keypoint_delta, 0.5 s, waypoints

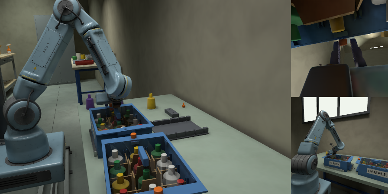R -154 286 1032, -24 56 79, -96 0 -29, 24. Base. Camera 401, -1 25 97, 100 4 0

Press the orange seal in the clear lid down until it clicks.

R493486499501499500501499500 B500500500
